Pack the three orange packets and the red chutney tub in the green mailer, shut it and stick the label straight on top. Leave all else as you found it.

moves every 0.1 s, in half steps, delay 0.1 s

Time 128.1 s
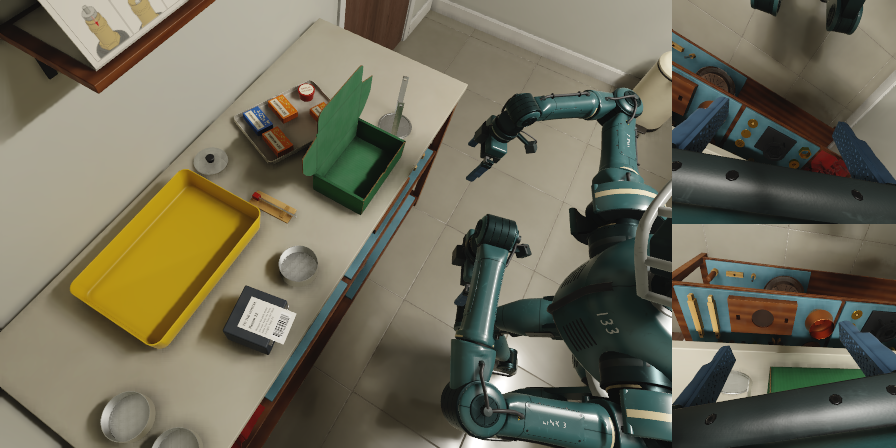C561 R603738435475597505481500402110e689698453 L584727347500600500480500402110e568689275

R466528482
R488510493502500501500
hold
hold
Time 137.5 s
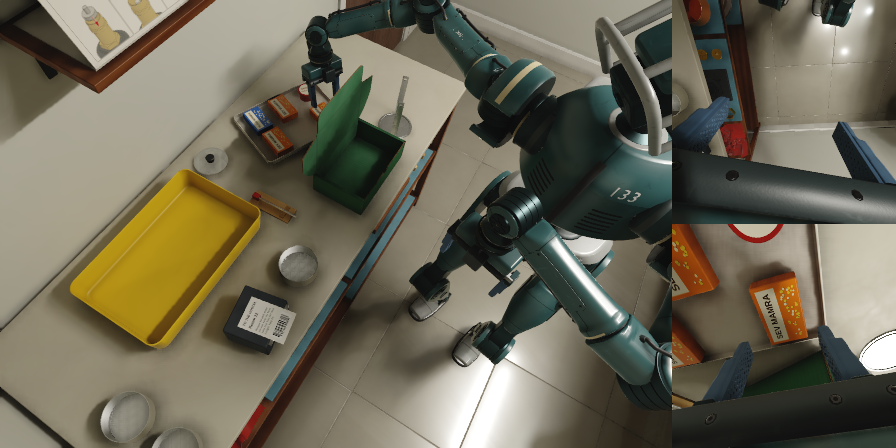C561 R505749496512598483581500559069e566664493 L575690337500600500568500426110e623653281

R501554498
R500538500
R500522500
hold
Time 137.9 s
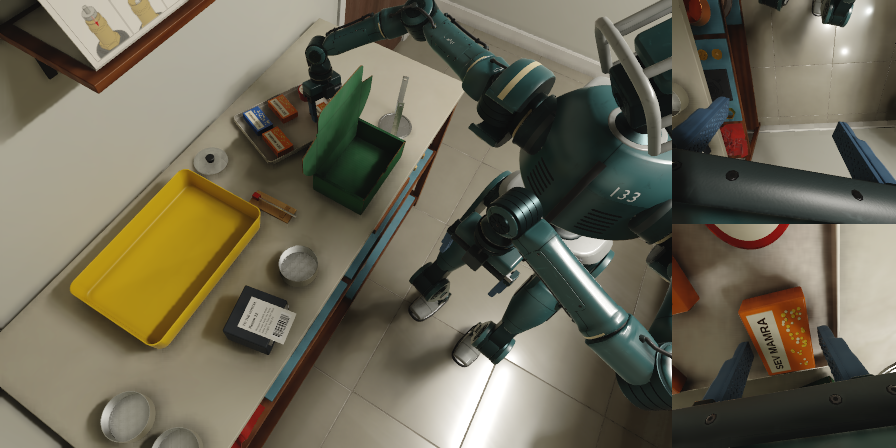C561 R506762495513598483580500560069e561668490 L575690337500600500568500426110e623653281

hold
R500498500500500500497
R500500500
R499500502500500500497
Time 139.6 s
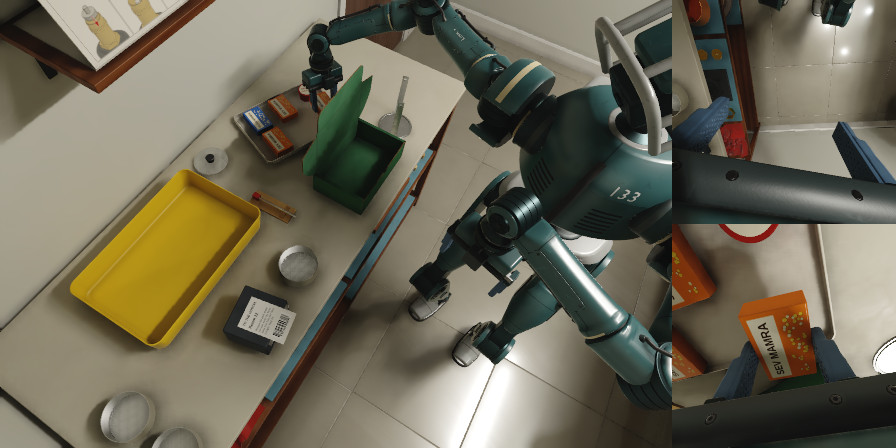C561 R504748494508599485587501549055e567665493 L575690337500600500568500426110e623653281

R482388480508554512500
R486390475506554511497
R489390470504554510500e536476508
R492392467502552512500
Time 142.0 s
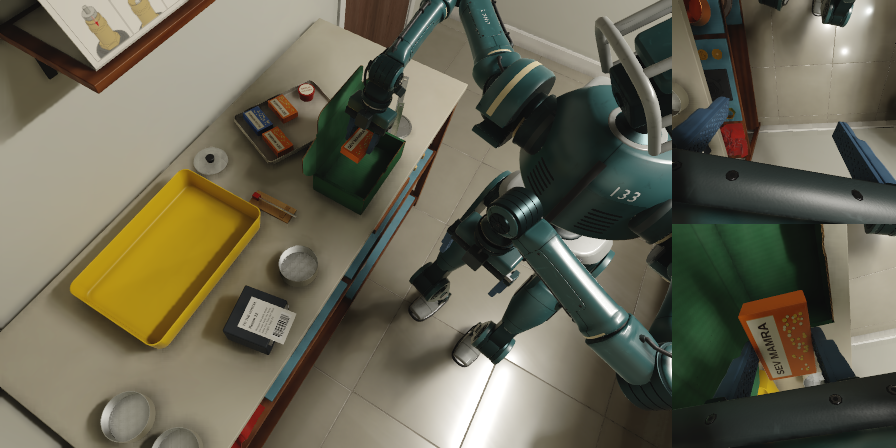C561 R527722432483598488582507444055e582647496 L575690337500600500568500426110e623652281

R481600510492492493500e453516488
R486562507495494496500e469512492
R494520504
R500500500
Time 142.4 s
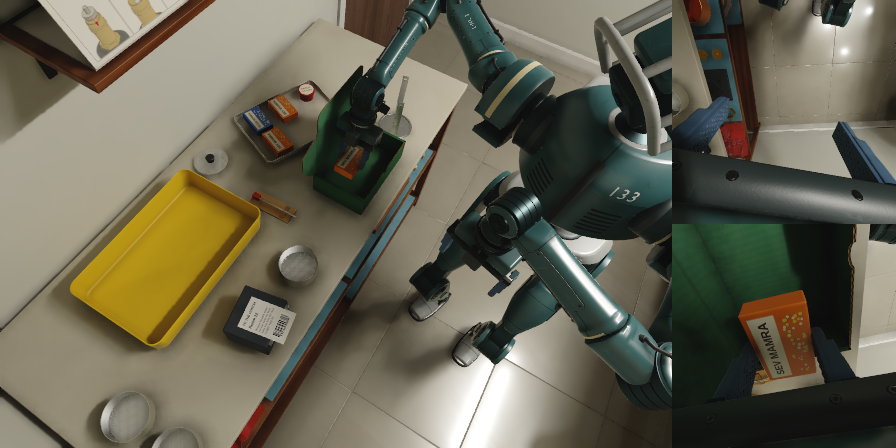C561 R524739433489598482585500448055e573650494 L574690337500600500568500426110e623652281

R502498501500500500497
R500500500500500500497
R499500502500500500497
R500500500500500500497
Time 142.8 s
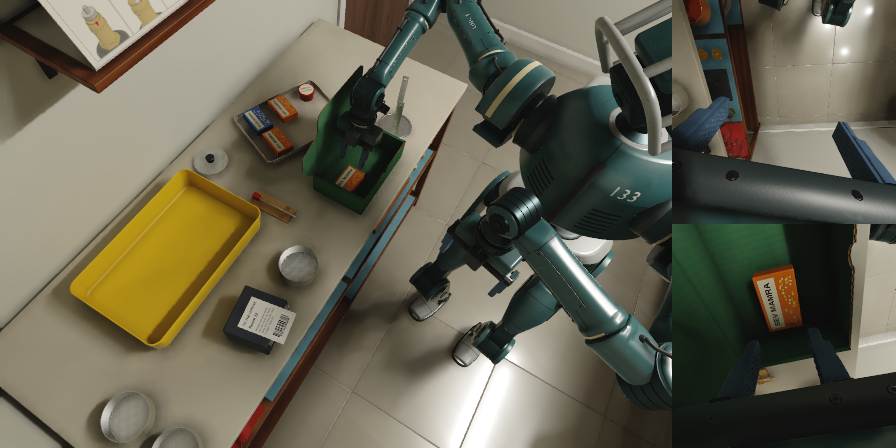C561 R524739433489598482585500448047e573650494 L575690337500600500568500426110e623652281

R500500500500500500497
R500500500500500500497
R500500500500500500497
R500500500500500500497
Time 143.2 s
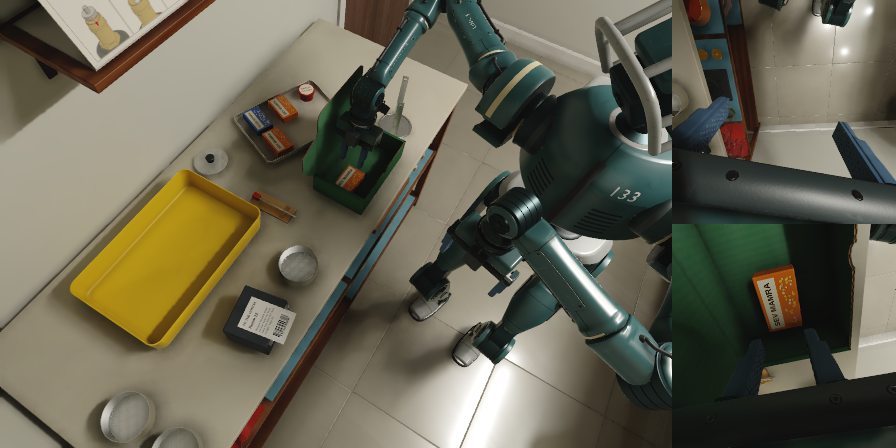C561 R524739433489598482585500448041e573650494 L575690337500600500568500426110e623652281

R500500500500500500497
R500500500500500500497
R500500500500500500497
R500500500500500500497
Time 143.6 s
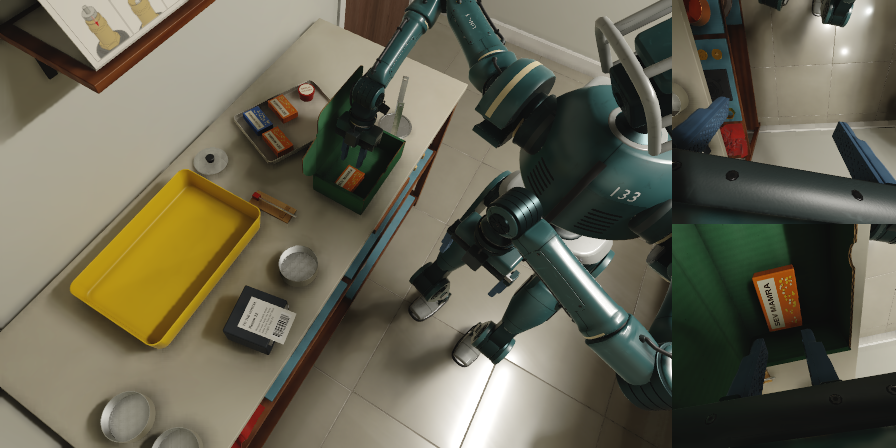C561 R524739433489598482585500448035e573650494 L575690337500600500568500426110e623652281

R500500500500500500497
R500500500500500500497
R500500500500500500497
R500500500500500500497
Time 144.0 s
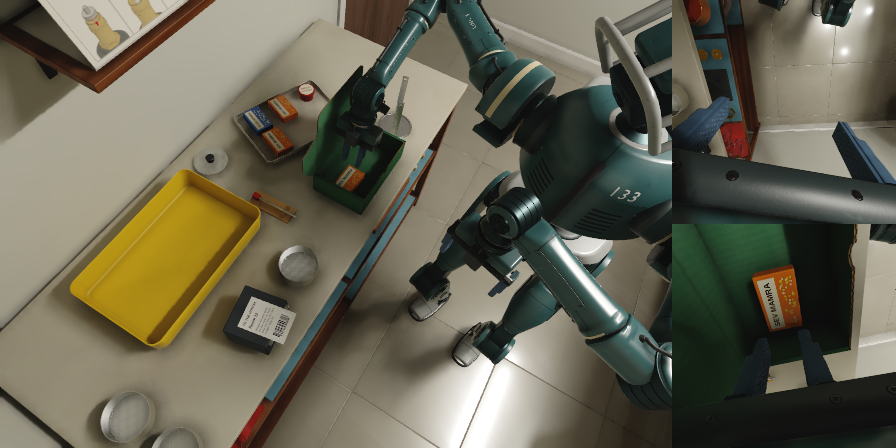C561 R524739433489598482585500448029e573650494 L575690337500600500568500426110e623652281

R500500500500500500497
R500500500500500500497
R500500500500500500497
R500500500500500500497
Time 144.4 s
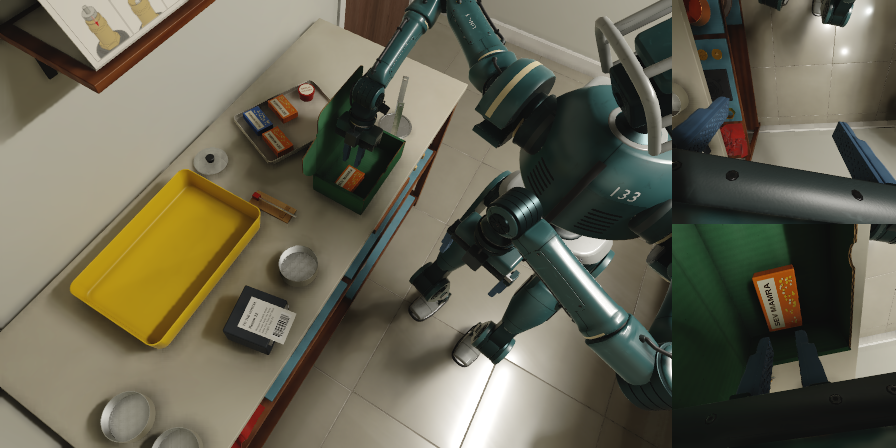C561 R524739433489598482585500448023e573650494 L575690337500600500568500426110e623652281

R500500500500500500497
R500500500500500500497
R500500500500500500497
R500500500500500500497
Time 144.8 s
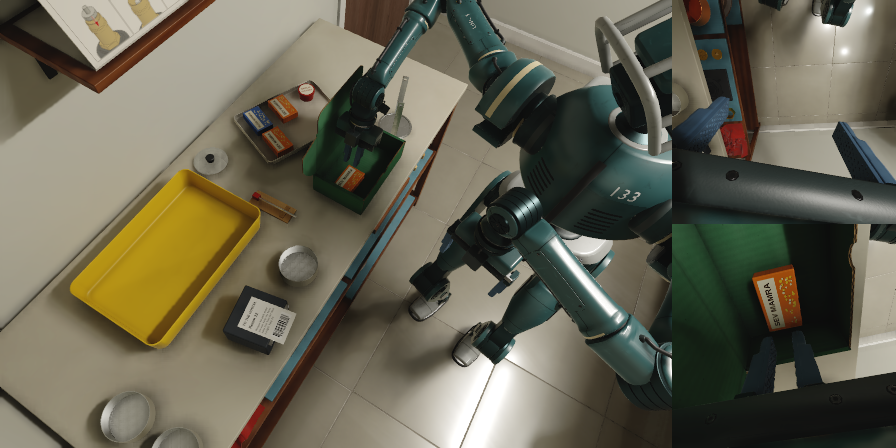C561 R524739433489598482585500448017e573650494 L575690337500600500568500426110e623652281

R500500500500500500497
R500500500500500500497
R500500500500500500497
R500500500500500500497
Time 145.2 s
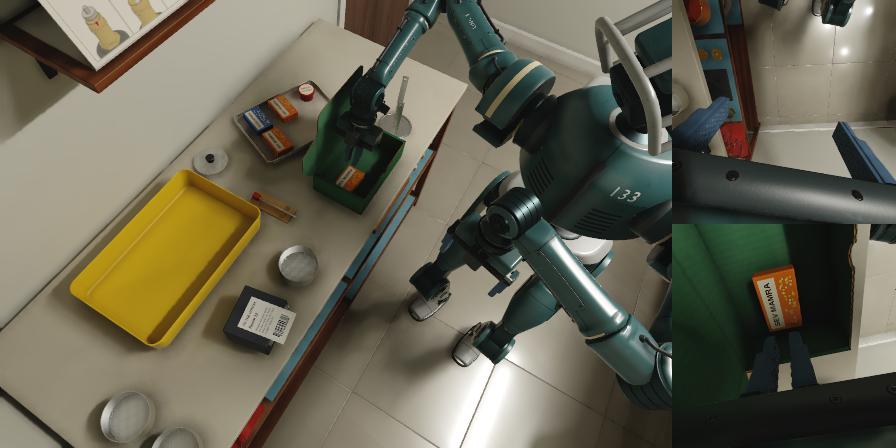C561 R524739433489598482585500448011e573650494 L575690337500600500568500426110e623652281

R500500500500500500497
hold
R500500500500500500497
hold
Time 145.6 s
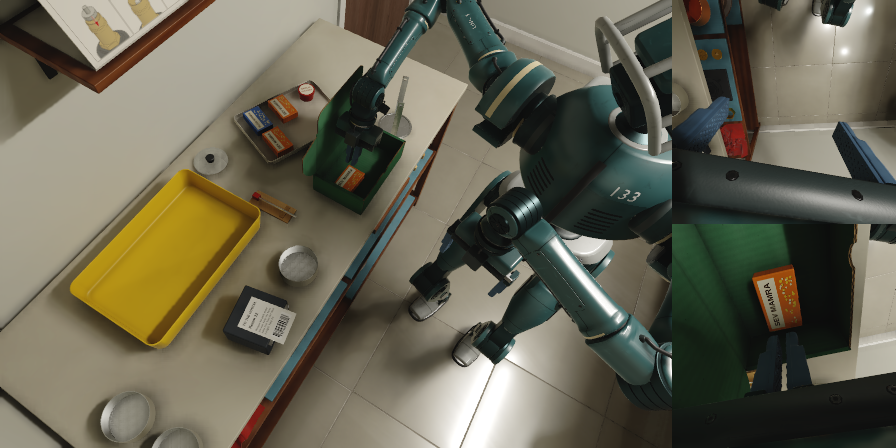C561 R524739433489598482585500448003e573650494 L575690337500600500568500426110e623652281

R500500500500502500540
R500504500500502500540
R500510500500504500540
R500516500500504500540
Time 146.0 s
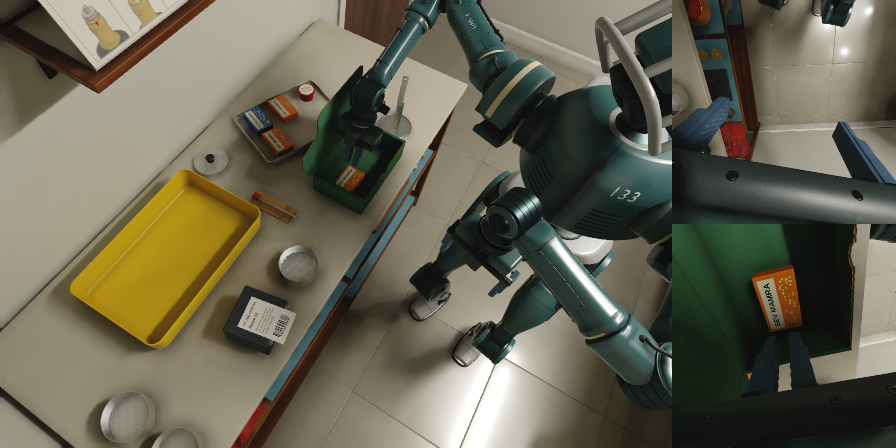C561 R524739433489598482585500447016e573650494 L575690337500600500568500426110e623652281

R500520500500502500540
R500524500500500500538
R500524500
R500524500
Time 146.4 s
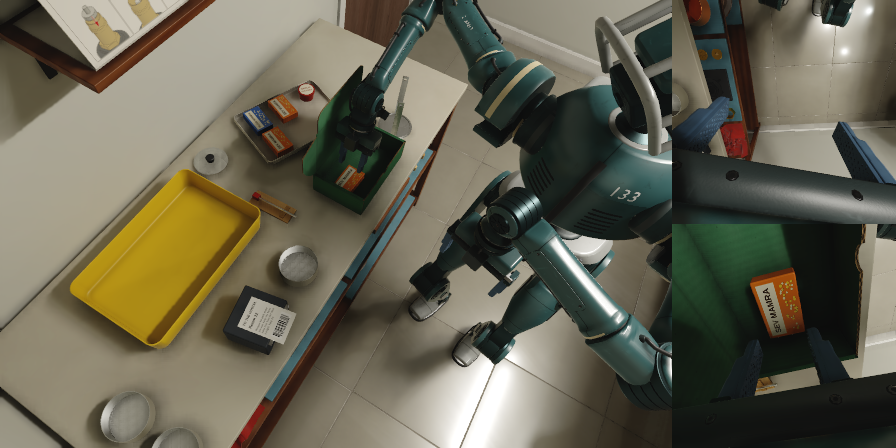C561 R524744433489598482584500446052e571651494 L575690337500600500568500426110e623652281

R500524500
R500524500
R500524500
R500524500
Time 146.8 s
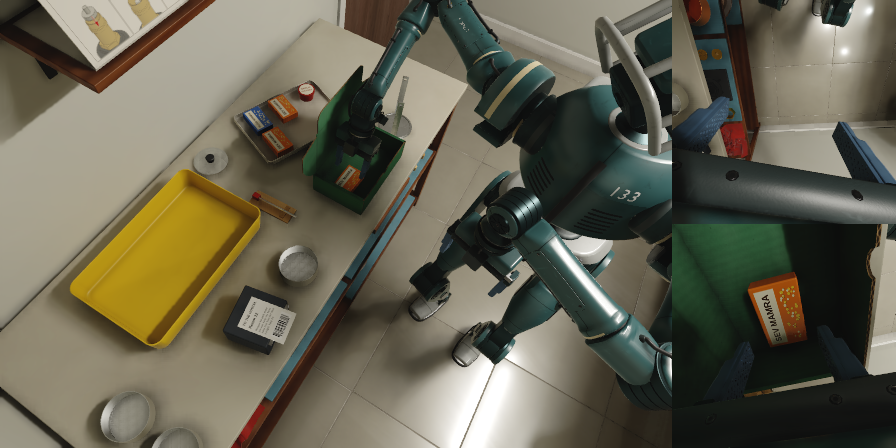C561 R524749433489598482584500446068e568652493 L575690337500600500568500426110e623652281

R500524500
R499530502
R500536500
R498538499502500501500
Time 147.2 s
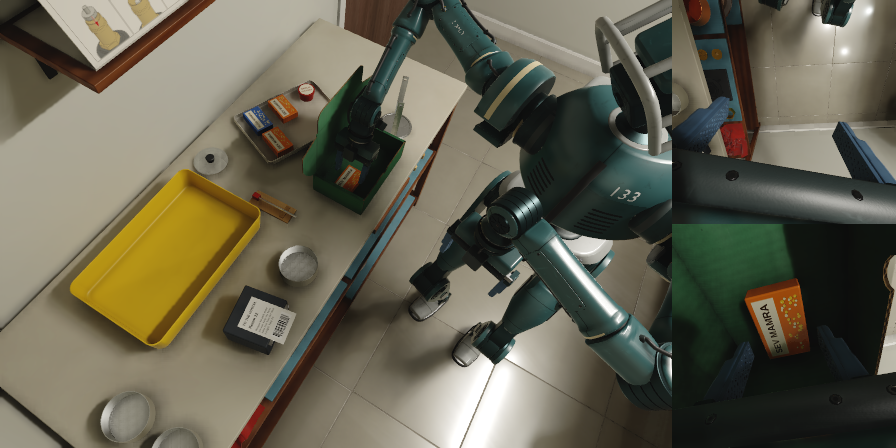C561 R524755433489598482584500446068e564653491 L575690337500600500568500426110e623652281

R498536499e480516492
R500530500e487518495
R499522502e491510496
R500512500
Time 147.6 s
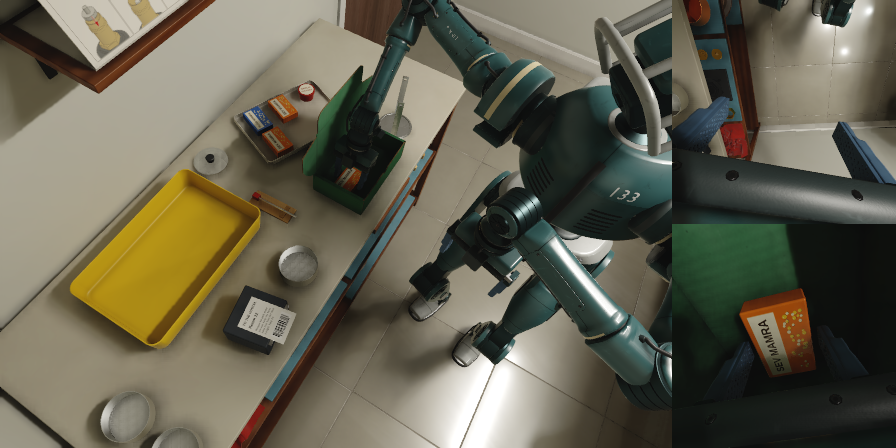C561 R524762433489598483584500446068e560656489 L575690337500600500568500426110e623653281

hold
hold
R500498500500500500497
hold
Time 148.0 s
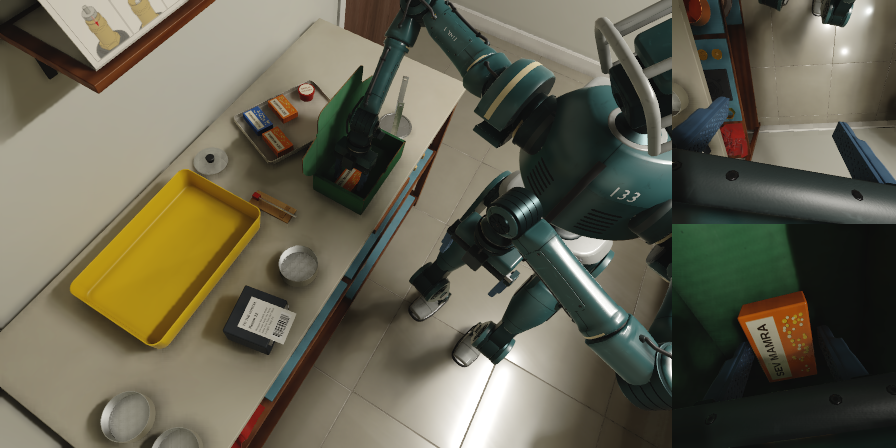C561 R524763433489598483584500446066e559657489 L575690337500600500568500426110e623653281

R500500500500500500497
hold
R500500500500500500497
hold
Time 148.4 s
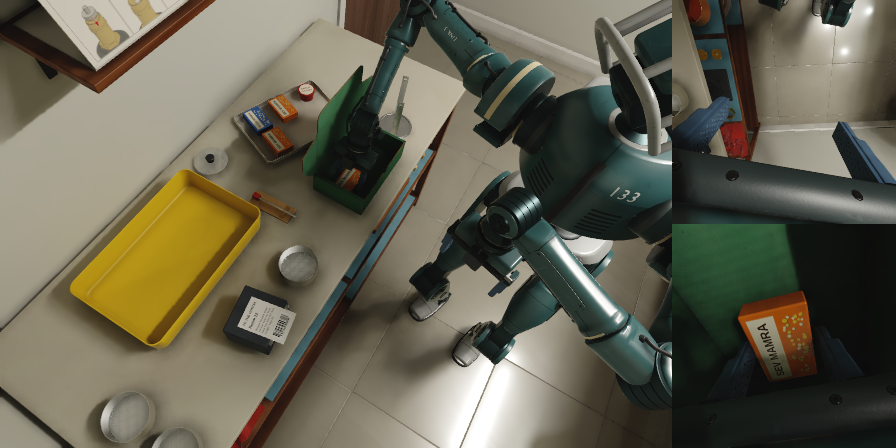C561 R524763433489598483584500446060e559657489 L575690337500600500568500426110e623653281

R500500500500500500497
hold
R500500500500500500496
hold
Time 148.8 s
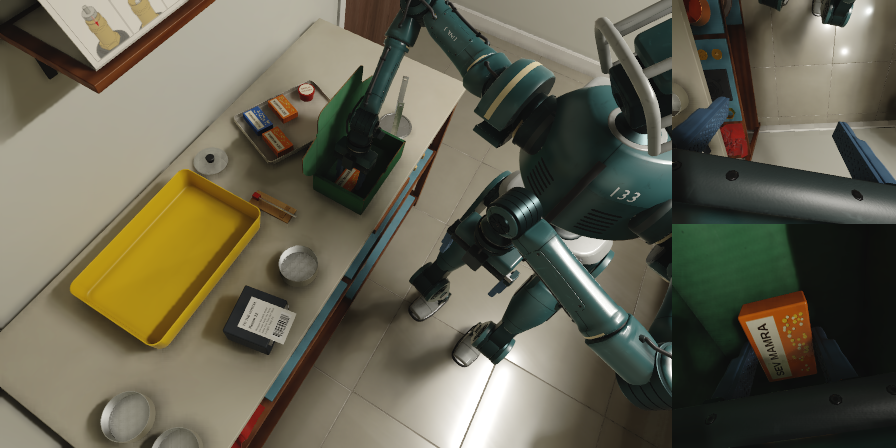C561 R524763433489598483584500446056e559657489 L575690337500600500568500426110e623653281

hold
R500490500
R500480500500500500497
R499472502500498500500
R497470501500496500500
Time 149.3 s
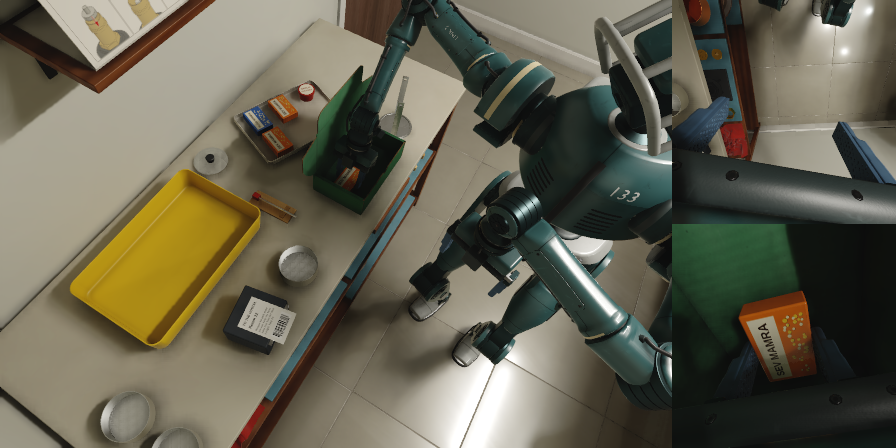C561 R524761433489598483584500446055e560656490 L574690337500600500568500426110e623653281

R495478502
R495494502
R497512501
R500524500
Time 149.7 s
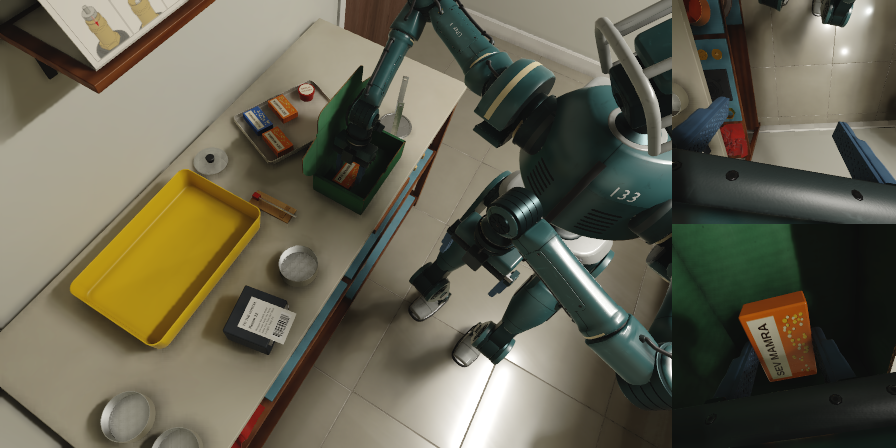C561 R523757434489598483585500447055e563655491 L575690337500600500568500426110e623653281

R500528500
R500526500
hold
R500506500500498500514
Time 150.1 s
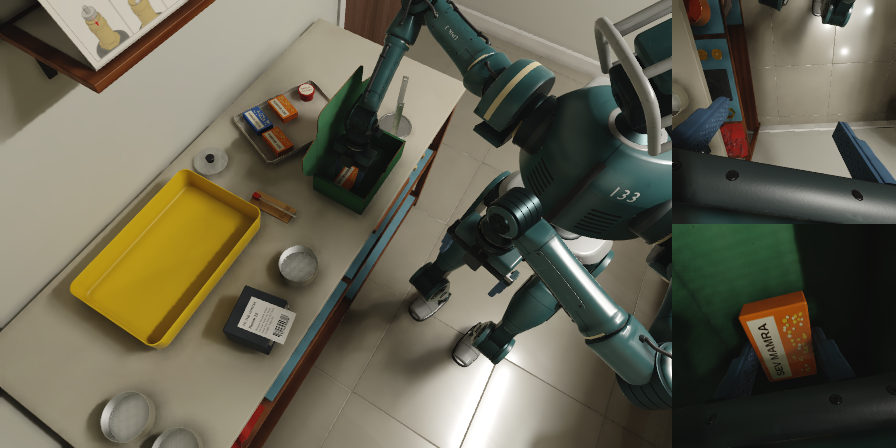C561 R523762434489598482585500447055e559656489 L575690337500600500568500426110e623653281

R500500500
R500500500500500500500
hold
hold
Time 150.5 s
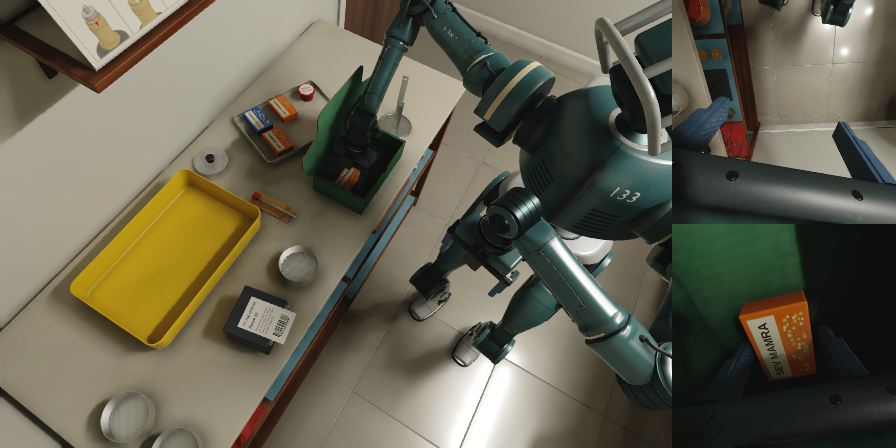C561 R523763434489598482585500448069e559656489 L575690337500600500568500426110e623653281

hold
R500460500
R500420496499504502500
R497402480501518509500e551484523
R493402458505534515500e531500515
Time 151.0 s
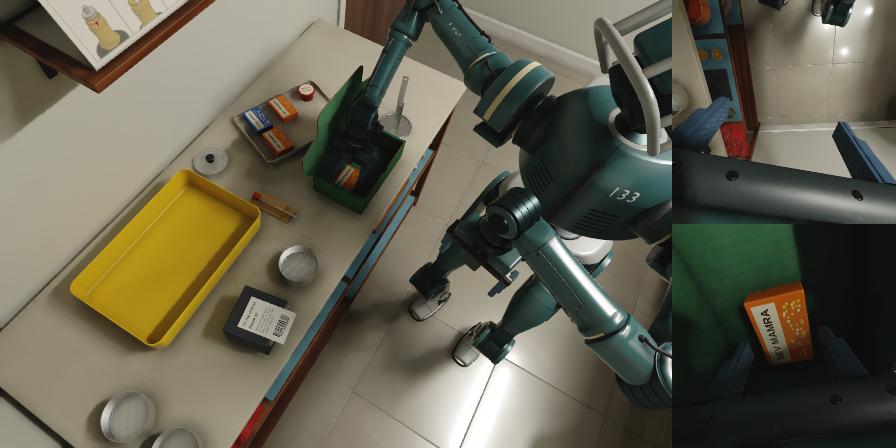C561 R523755434488598482585501447069e563654491 L574690337500600500568500426110e623653281

R486408443504542517500e501512503
R483412435501546513500e475520492
R479412429499546508500e449530477
R476418426497544503500
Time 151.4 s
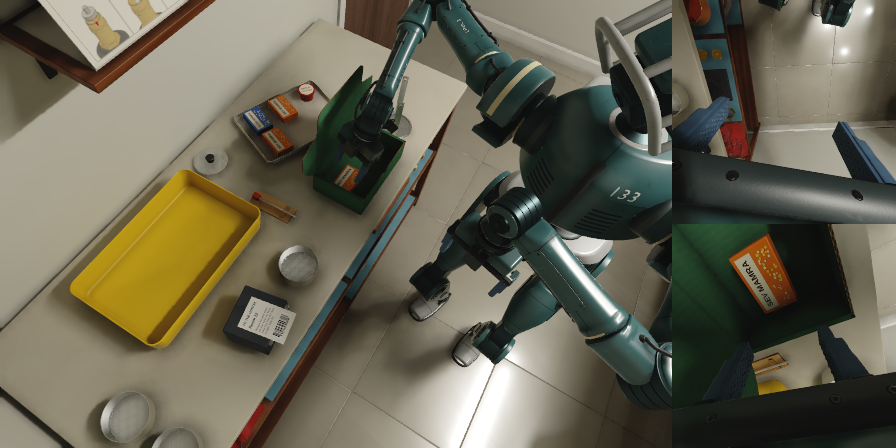C561 R520735423474596490566510426069e565655492 L575690337500600500568500426110e623652281

R471422422493544495500
R472426420494542489500
R481426419494540483500
R494430424494536478500
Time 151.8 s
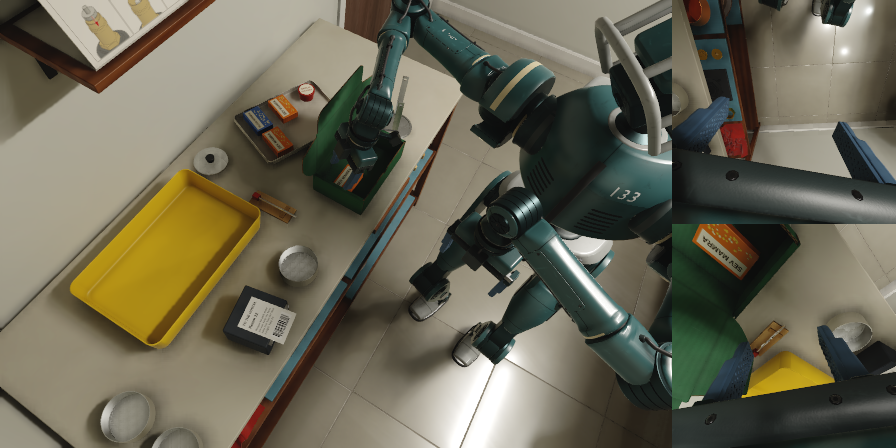C561 R514716405475597496536505407069e544662478 L575690337500600499568500426110e623653281

R501454451495522485500
R503484482498508495500
hold
R499502502500500500500
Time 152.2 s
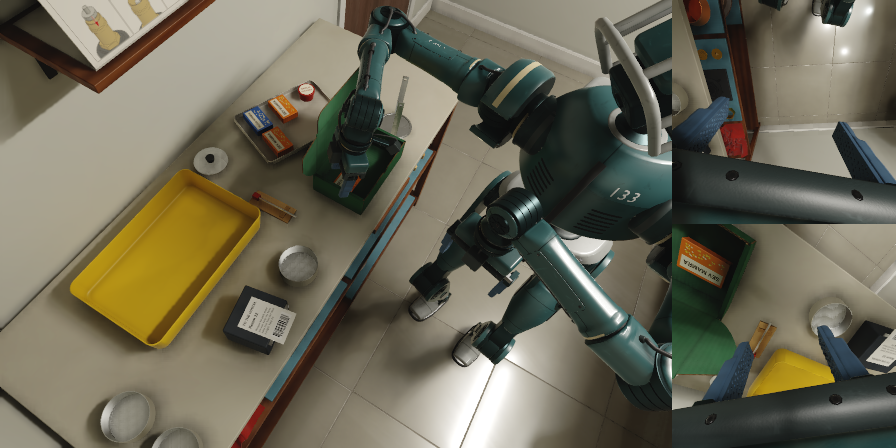C561 R514708396483598496522500403069e538663472 L574690337500600500568500426110e623653281

hold
R500500500
R500490500e502490501 L500490500e500490500
R500474500e502474501 L500474500e500474500
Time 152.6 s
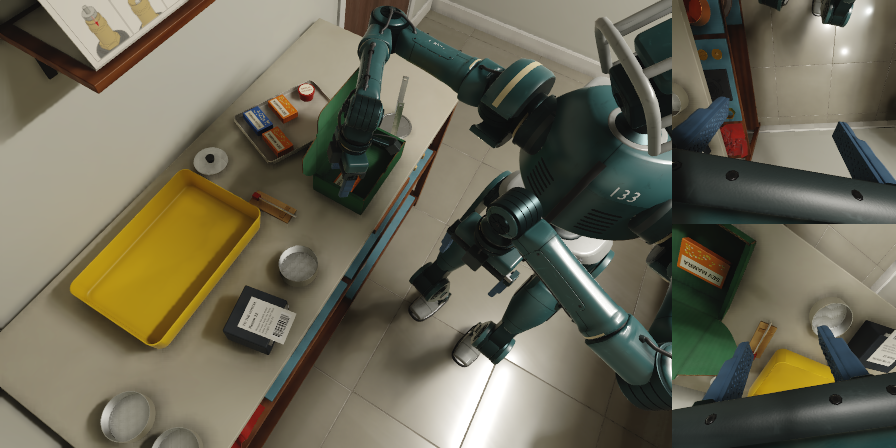C561 R514708396483599496522500403069e538663472 L575690337500600500568500426110e623653281

R500458500e502460501 L500458500e500458500
R500450500e500454500 L500448500e499452502
R500448500e500454500 L500446500e499450502
R500452500e500456500 L500454500e500454500
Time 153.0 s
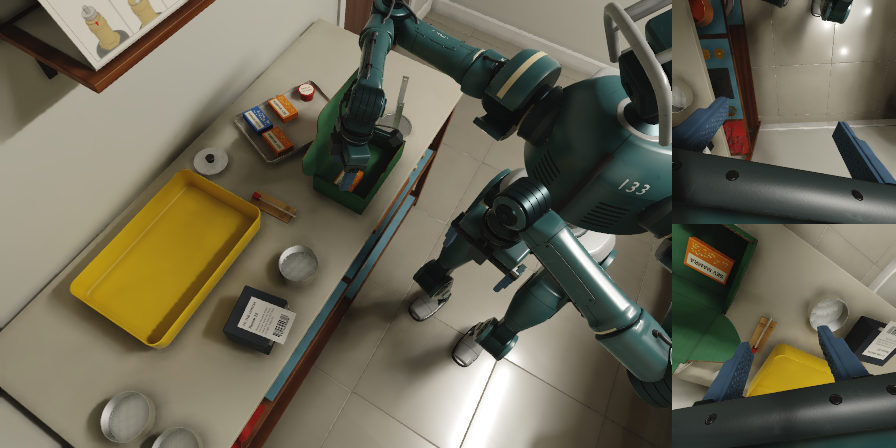C561 R514698396483598496522500403069e538653472 L574680337500600500568500426110e623642282

R500458500e500456500 L500460500e500458500
R500468500e501456503 L500468500e501462498
R500484500e501472503 L500482500
hold
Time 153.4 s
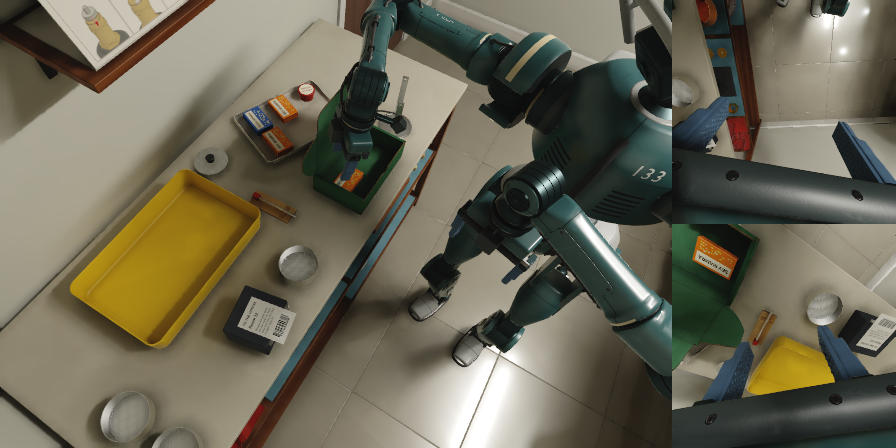C561 R514690396483598496522500403069e538645472 L575672337500600500568500426110e623634281

hold
L500500500
hold
R497500501
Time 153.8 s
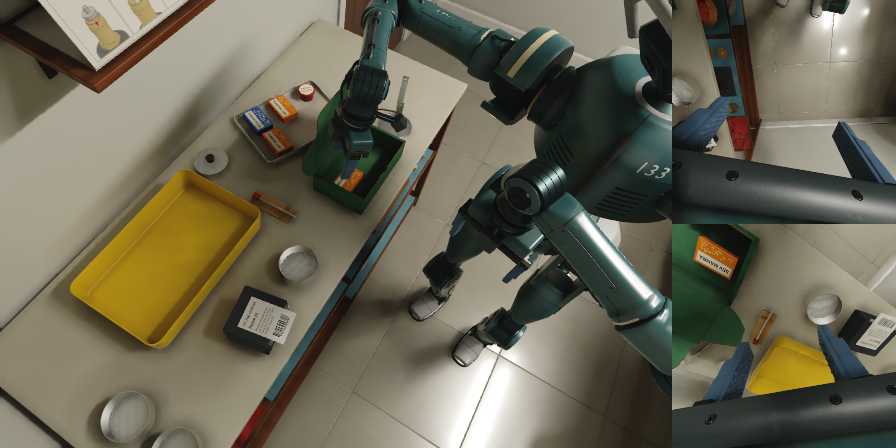C561 R514691397483598496522500403069e538645472 L575672337500600500568500426110e623635281

R474514516497510490500
R443534533496522479500
R426544545497536475500
R422544548499546476500
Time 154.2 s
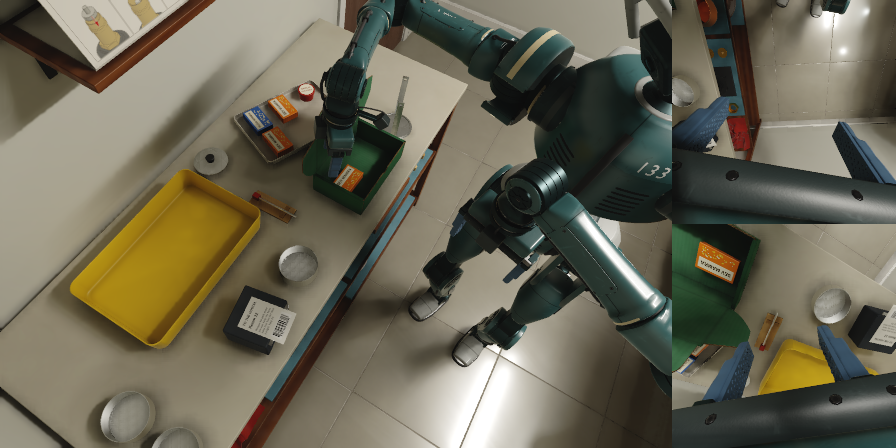C561 R506695401492600496511497401069e539645473 L575672337500600500568500426110e623635281

R425542552502552479500
R427542559505556483500
R434542566508556486500
R441542576509554489500
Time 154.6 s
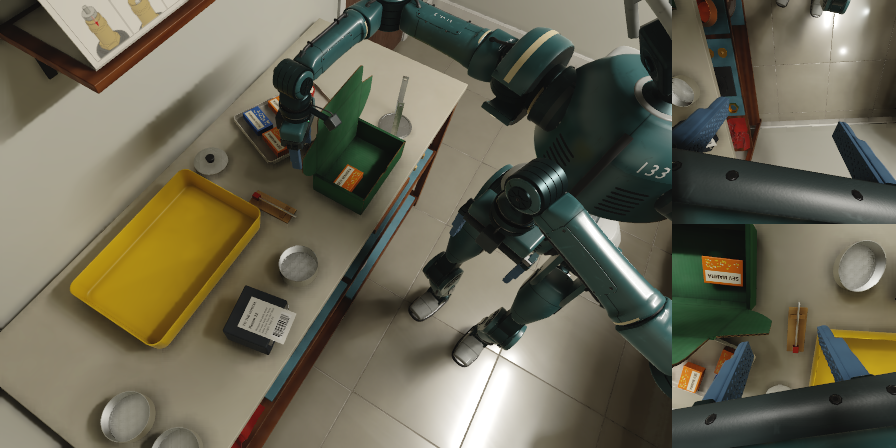C561 R488706415508600499468501405069e537647470 L575672337500600500568500426110e623635281

R450544581509548493500
R459546587512544498500
R466548590514540502500
R472552592514538503500
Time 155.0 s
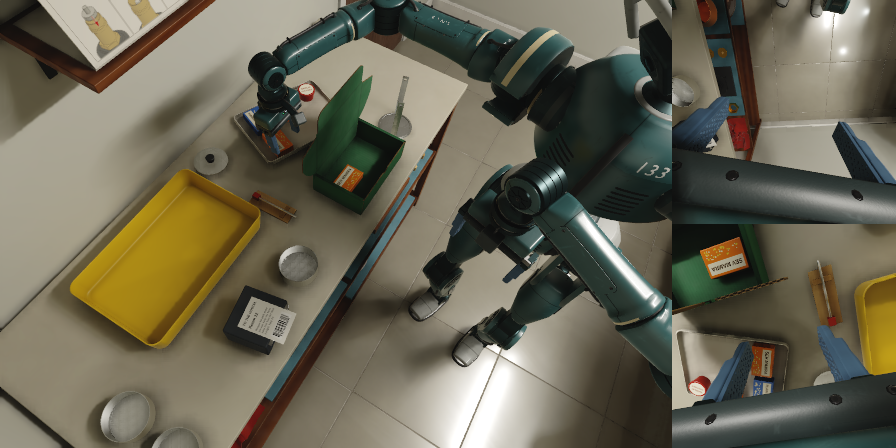C561 R480714431511599503441509420069e536648470 L575672337500600500568500426110e623635281

R476554592513534510500
R480556593514530514500
R484558593514526519500
R483562590513522522500
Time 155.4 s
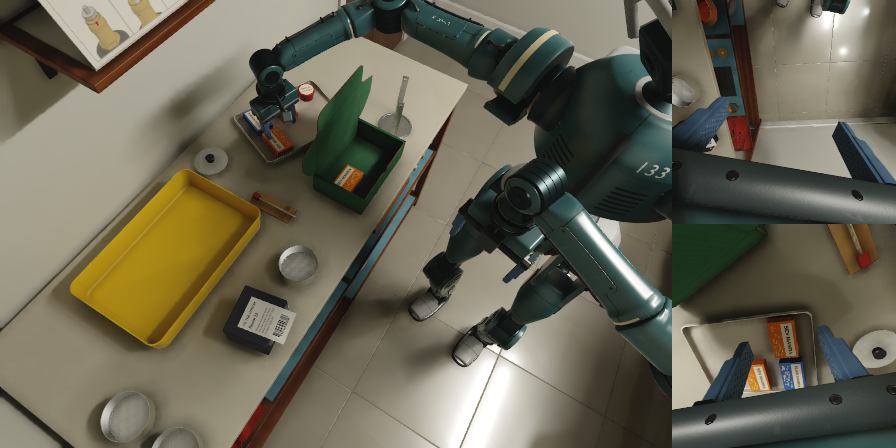C561 R475727453504599511422510439069e539649473 L575672337500600500568500426110e623635281

R485570580511508526500
R486576566508494527500
R493554538503490519500
R498522516
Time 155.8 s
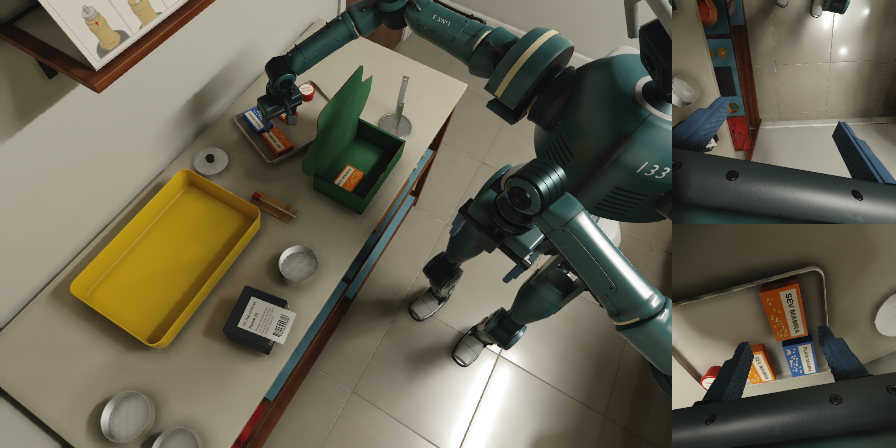C561 R473742466488598516421500439069e541649475 L575672337500600500568500426110e623635281

hold
R501500498
R499502497
R492534503
R483572510502502501500
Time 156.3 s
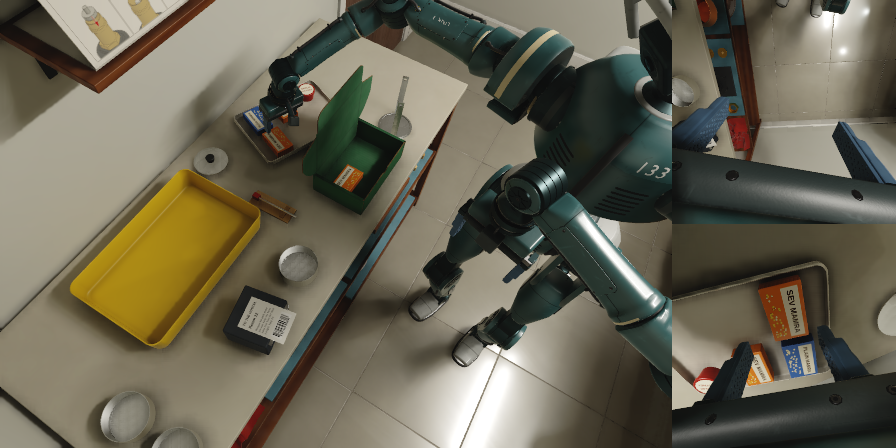C561 R472742467487598516421499439069e541649475 L575672337500600500568500426110e623635281

R483584510
R490572504e473538459
R497554501
R496538499
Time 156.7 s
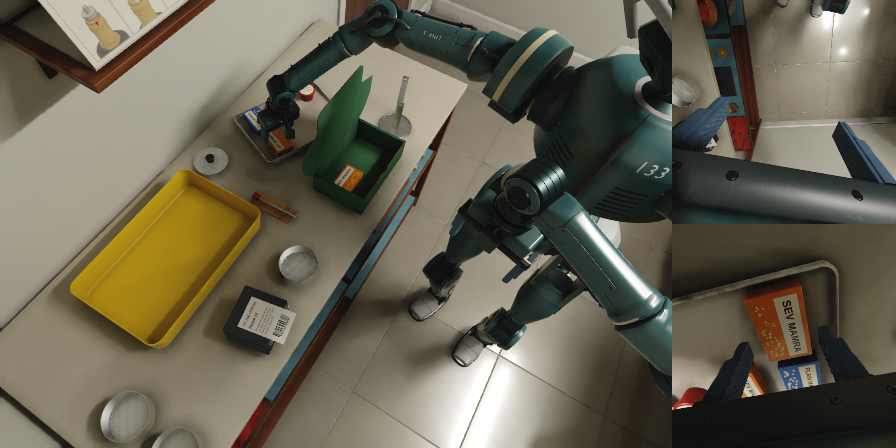C561 R470759468487598517420500440069e535658466 L574672337500600500568500426110e623635281

R502524501
R500508500
hold
R500498500500500500497
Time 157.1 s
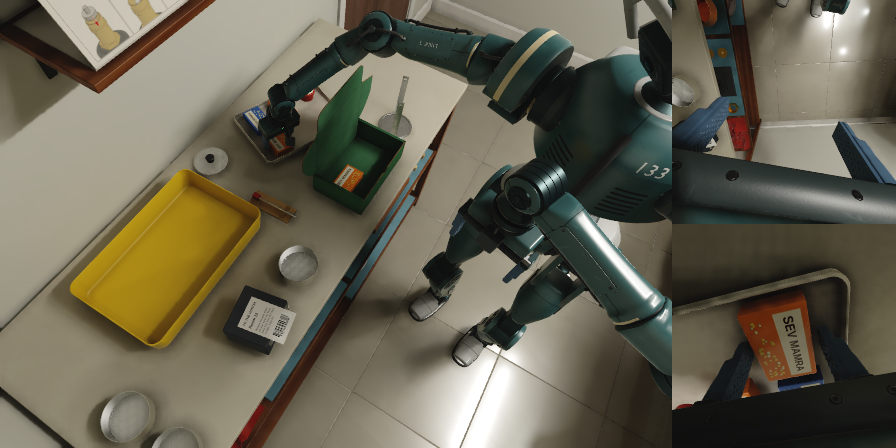C561 R470763468487598517420500439069e534660464 L575672337500600500568500426110e623635281

R500500500
hold
R500500500500500500497
hold
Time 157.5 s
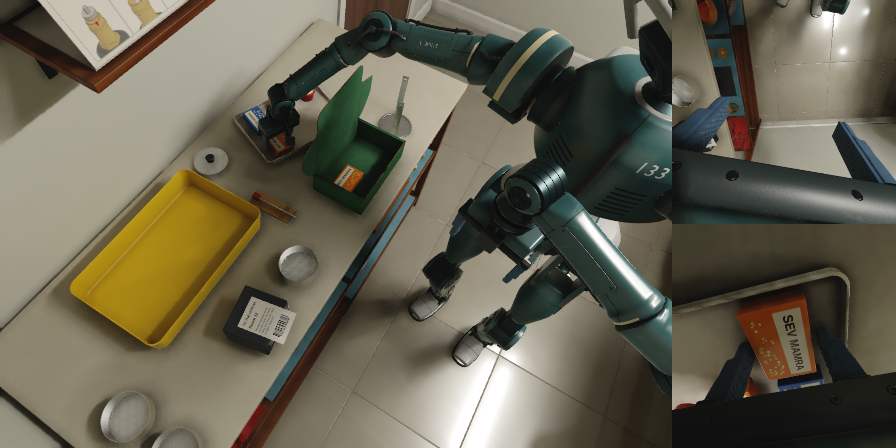C561 R470763468487598517420500439066e534660464 L575672337500600500568500426110e623635281

R500500500500500500497
hold
R500500500500500500497
R500500500
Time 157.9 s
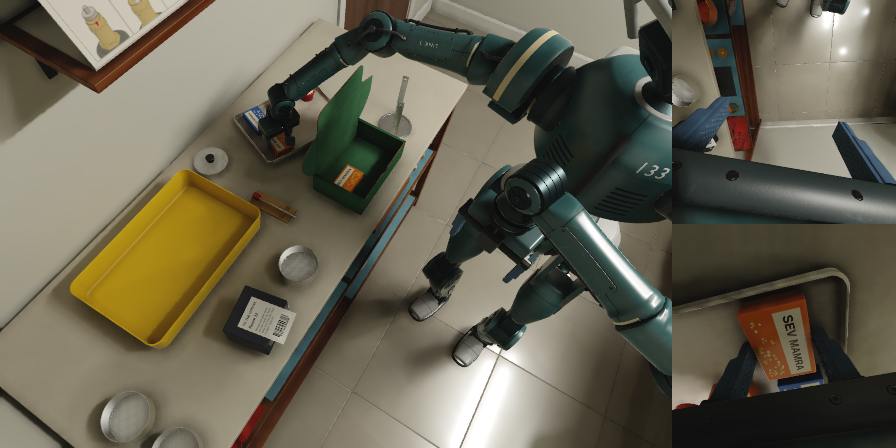C561 R470763468487598517420500440057e534660464 L575672337500600500568500426110e623635281

R500500500500500500497
hold
hold
R499470497498500499497
R496440490497498497500
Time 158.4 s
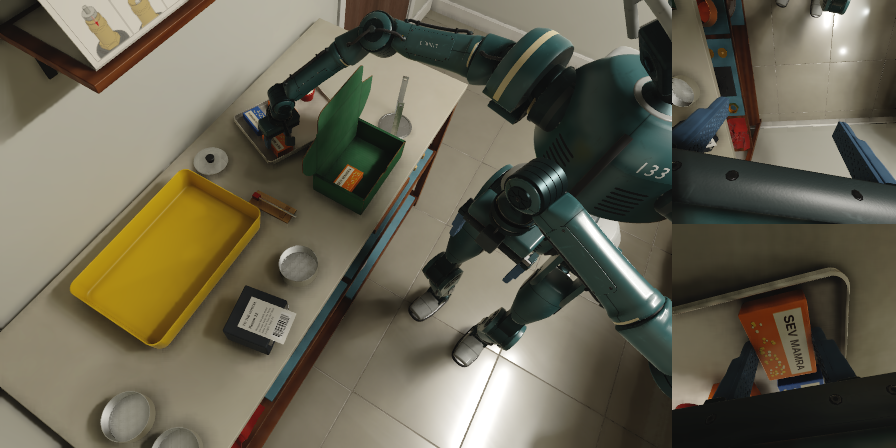C561 R470763468488598516420500439055e534660464 L575672337500600500568500426110e623635281

R485428462496498490500
R477436428493496484500
R475444408492496484497
R481446402492494484500
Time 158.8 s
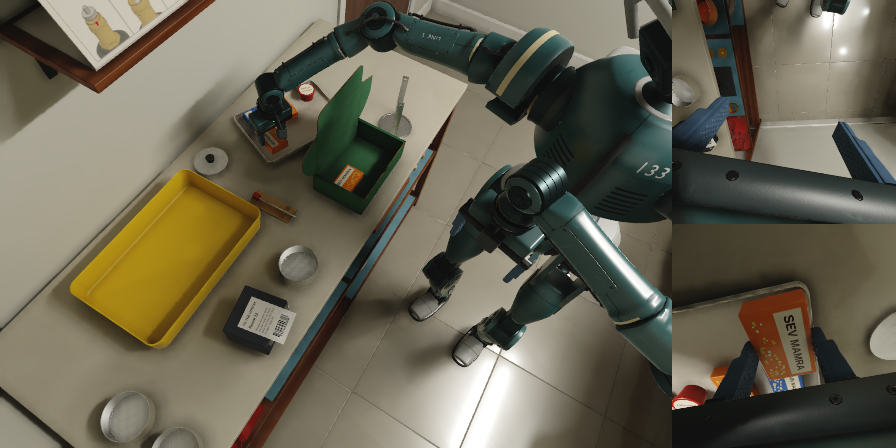C561 R466748458495599513422504438055e534656465 L575672337500600500568500426110e623635281

R490448401492492484500
R497448400491490485500
R504450400492488488500
R511452399493486491500
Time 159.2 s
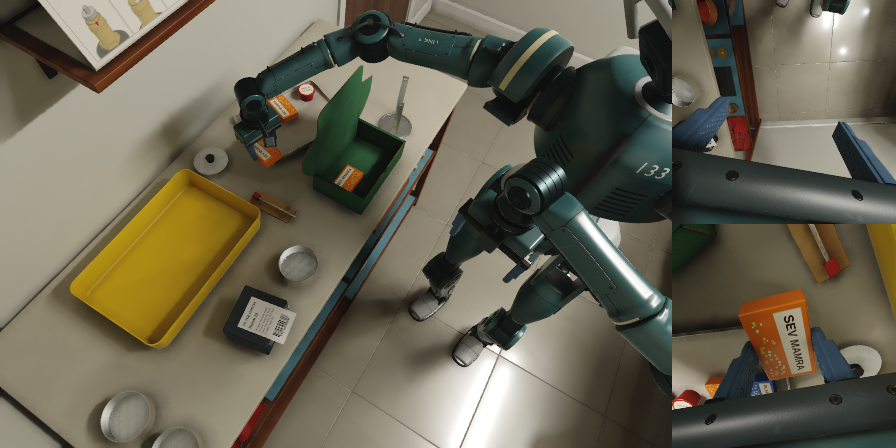C561 R464737437505600507426508433055e529656457 L575672337500600500568500426110e623635281

R521456401494488493500e490484481
R529460402493488495500e493482486
R540462406495488496500
R550464408495490496500
